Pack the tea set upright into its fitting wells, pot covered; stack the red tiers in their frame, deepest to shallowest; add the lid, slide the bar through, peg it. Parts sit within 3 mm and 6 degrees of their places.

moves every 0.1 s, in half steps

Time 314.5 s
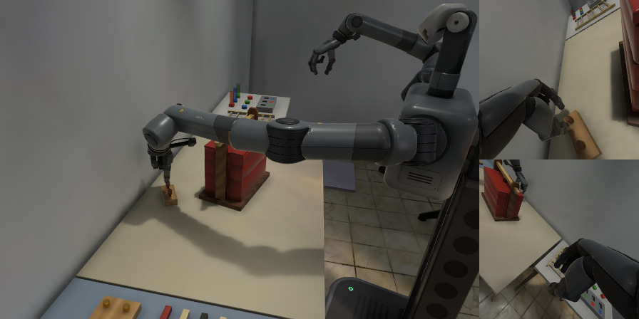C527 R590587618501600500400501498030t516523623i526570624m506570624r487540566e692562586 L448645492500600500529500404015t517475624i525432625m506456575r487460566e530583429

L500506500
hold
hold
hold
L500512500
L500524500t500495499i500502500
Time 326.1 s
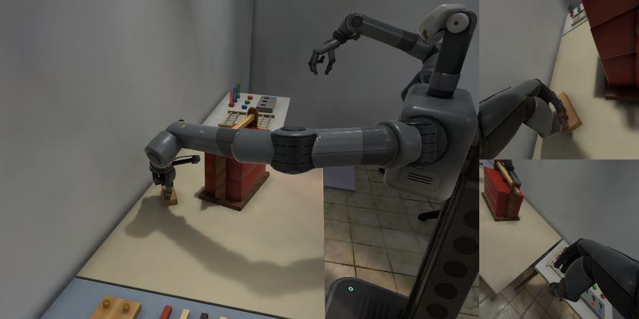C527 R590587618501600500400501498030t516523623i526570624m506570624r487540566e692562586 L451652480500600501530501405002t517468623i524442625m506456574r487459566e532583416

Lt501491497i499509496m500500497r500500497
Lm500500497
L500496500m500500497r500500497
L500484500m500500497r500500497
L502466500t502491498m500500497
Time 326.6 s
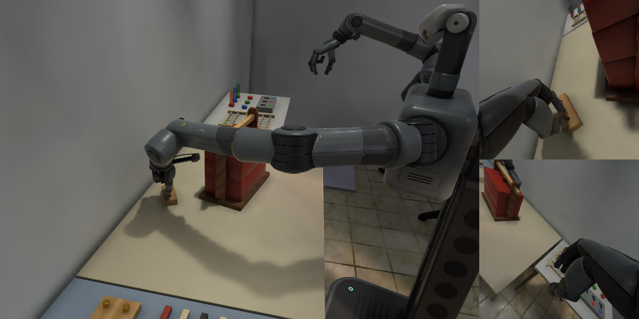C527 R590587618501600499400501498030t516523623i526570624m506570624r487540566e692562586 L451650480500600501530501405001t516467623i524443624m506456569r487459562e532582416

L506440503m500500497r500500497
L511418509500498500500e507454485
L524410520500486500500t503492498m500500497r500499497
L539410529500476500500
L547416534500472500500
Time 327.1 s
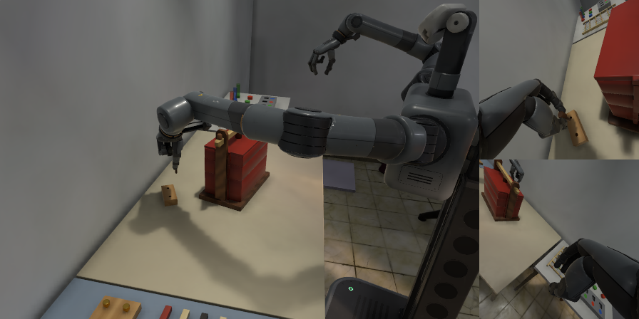C527 R590587618501600499400501498030t516523623i526570624m506570624r487540566e692562586 L457627485500600501542501409001t516467623i524443624m506456565r487458558e535570409

L547418538500470500500m500499498r500499498
L548418540500470498500
L550418540500472498500e519452492
L550418540500472500500e518454496
L550416540500470500500e516460501
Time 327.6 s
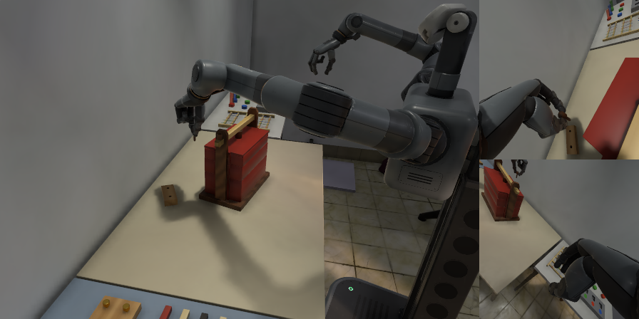C527 R590586618501600499400501498030t516523623i526570624m506570624r487540566e692562586 L471604496499600500565501424001t516467623i524443624m506455564r486458556e541556404

L550418540502470500500e513464507
L550422542502472500500e509466515
L556428547500470498500e508464523
L563438551500468498500
L571454558500468500500
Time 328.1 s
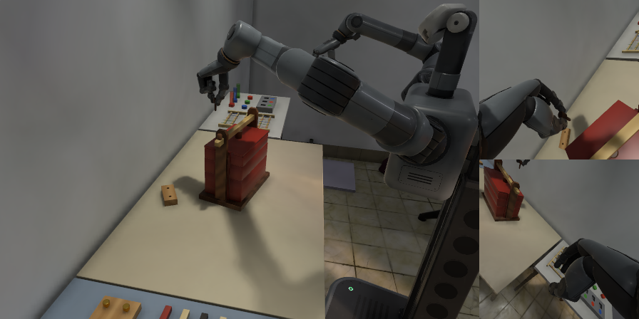C527 R590587618501600500400501498030t516523623i526570624m506570624r487540566e692562586 L487585509500600501584501446001t516467623i524443624m506455564r486458556e543546409

L576468562500470500500
L578484563500470500500e505468554
L578496565500470500500e505468562
L580502565500472500500e506472570
L578508563500472500500e508476574
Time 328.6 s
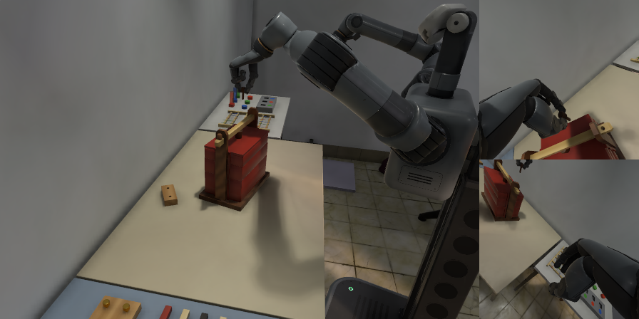C527 R590587618501600500400501498030t516523623i526570624m506570624r487540566e692562586 L509582526499600501596501472001t516467623i524443624m506455564r486458556e544538425

L565530553500476500500e506486566
L547548538500482500500
L524550520
L506542505
L500522498
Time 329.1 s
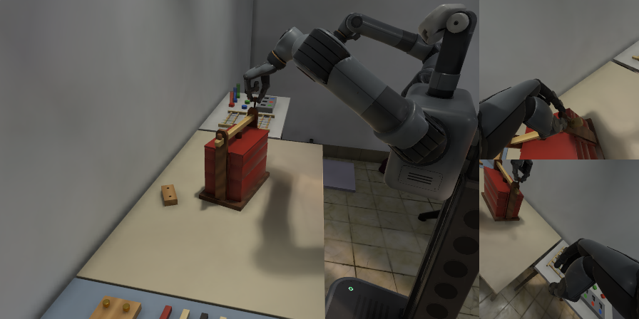C527 R590587618501600500400501498030t516523623i526570624m506570624r487540566e692562586 L517593533499600500598501483001t516467623i524443624m506455564r486458556e544538436

L500506498
hold
hold
hold
hold
L500506500500498498500
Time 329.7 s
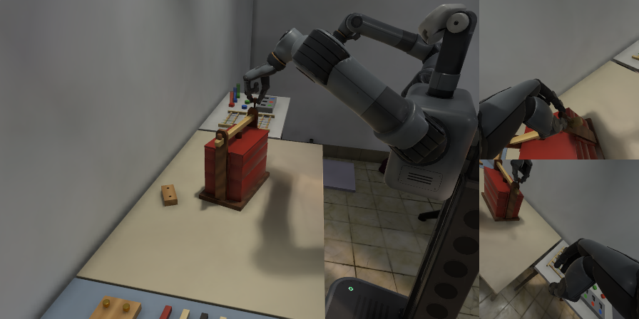C527 R590587618501600499400501498030t516523623i526570624m506570624r487540566e692562586 L517594533499600500598501483001t516467623i524443624m506455564r486458556e544538436

L500514502498500496500
L498518502
L498516500
L500510500
hold
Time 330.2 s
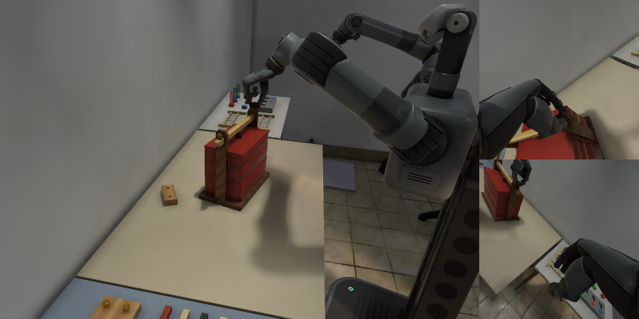C527 R590587618501600499400501498030t516523623i526570624m506570624r487540566e692562586 L517597533500600499598499483001t516467623i524443624m506455564r486458556e543539437

hold
hold
hold
L500510498
L500520498
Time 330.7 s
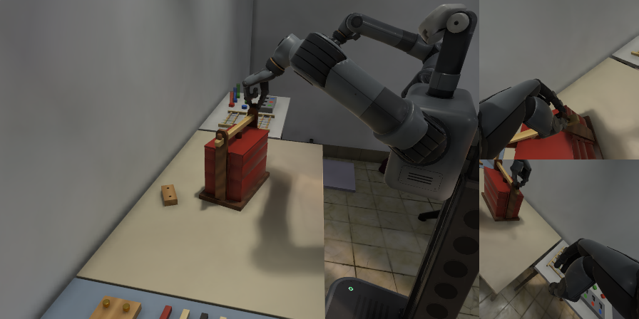C527 R590587618501600499400501498030t516523623i526570624m506570624r487540566e692562586 L517599533500600499598500483001t516467623i524443624m506455564r486458556e543540437

L500524500
L500524500e498502504
L500514498
hold
L500500500
hold
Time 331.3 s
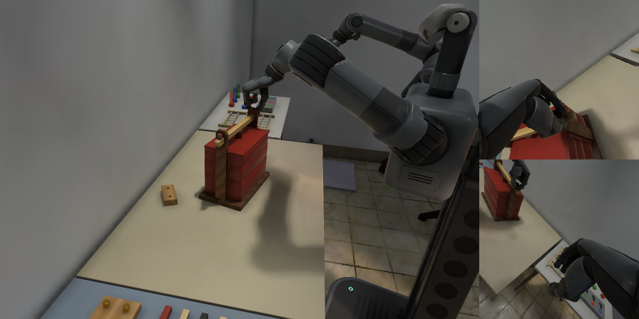C527 R590587618501600500400501498030t516523623i526570624m506570624r487540566e692562586 L517603533500600499598500483001t516467623i524443624m506455564r486458556e542541437

L500500500
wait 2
L500498500t501496499i499504499
Lt500501500i500501500
L500498500i500499500
Lt500502500i500499500
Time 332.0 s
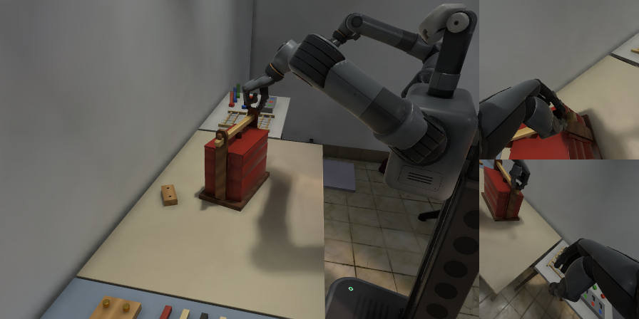C527 R590587618501600499400501498030t516523623i526570624m506570624r487540566e692562586 L517602533500600499598499483003t516469623i524442625m506455564r486458556e542541437

Lt500502500i500498500
Li500498500
Li500497500m500500501r500500501
L500498500i500497500m500501505r500501505
L502488498i500497500m500500506
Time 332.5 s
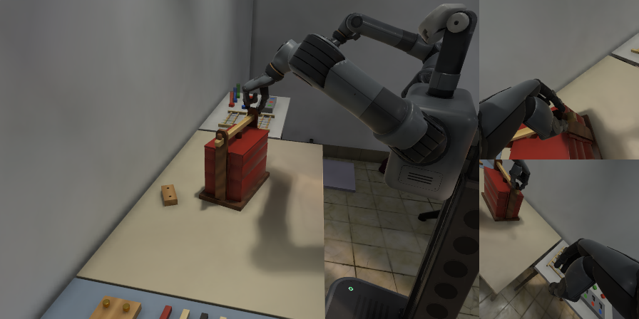C527 R590587618501600499400501498030t516523623i526570624m506570624r487540566e692562586 L517602533500600499598499483007t516470623i525438625m506456565r487458558e542540437

L504472498t501501500m500500506r500501505
L504446498m500500506r500501505
L503422494t500503500i500497500r500501505
L510412477t500508500i501492500m500500503e522470474
L518416454t500513500i501487500r500500502e524470456
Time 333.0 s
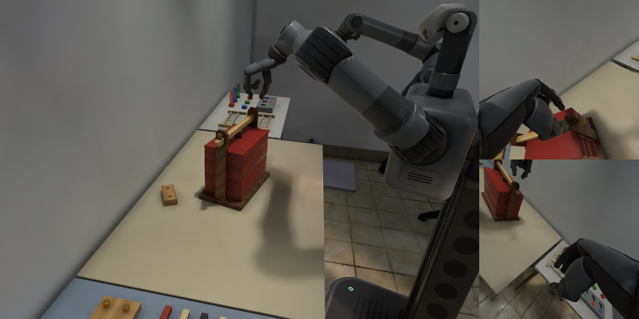C527 R590587619501600499400501498030t516523623i526570624m506570624r487540566e692562586 L519586531500600500598500483012t517474623i525434625m506456574r487460566e546536434

L528434431m500500501e520480434
L533460415e517490420
L534478411e517498416
L533490415e519506418
L526496433
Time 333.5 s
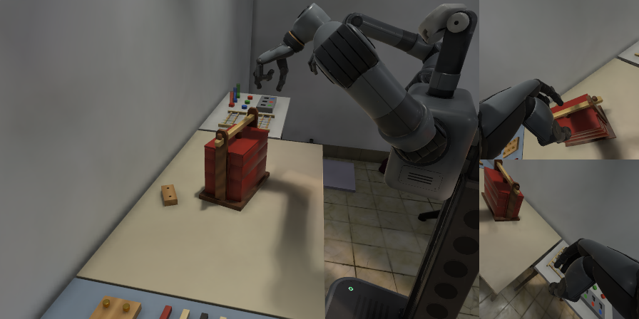C527 R590587618501600499400501498030t516523623i526570624m506570624r487540566e692562586 L527575509500600500598500482028t517484623i526423625m506456575r487460567e551533412

L518496454
L510500477
L503502492
hold
hold
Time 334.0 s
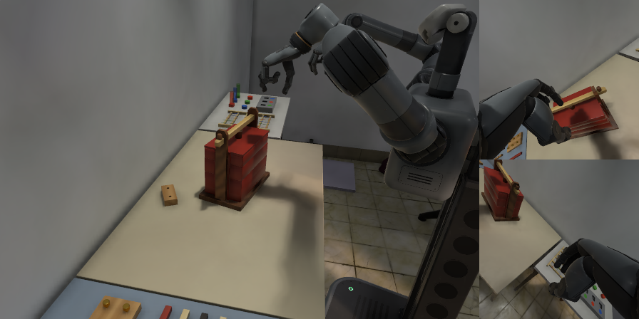C527 R590587618501600499400501498030t516523623i526570624m506570624r487540566e692562586 L530575503500600500598500482028t517484623i526423625m506456575r487460567e553535406

hold
L500500500
hold
hold
hold
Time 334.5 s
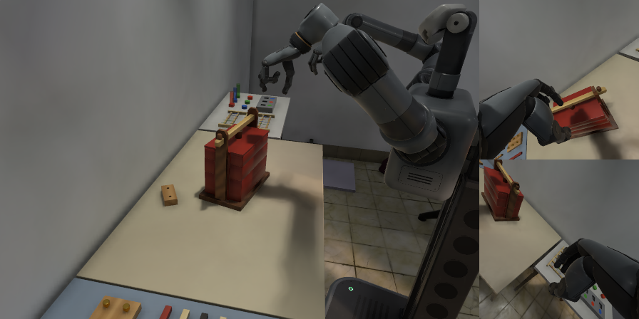C527 R590587618501600500400501498030t516523623i526570624m506570624r487540566e692562586 L530575503500600499598500483028t517484623i526423625m506456575r487460567e553535406

hold
hold
hold
hold
hold
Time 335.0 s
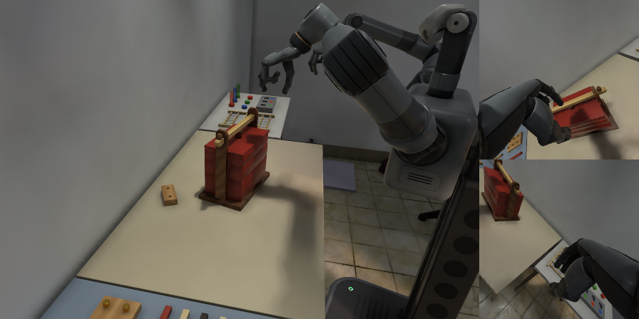C527 R590587618501600500400501498030t516523623i526570624m506570624r487540566e692562586 L530575503500600499598500483028t517484623i526423625m506456575r487460567e553535406

done
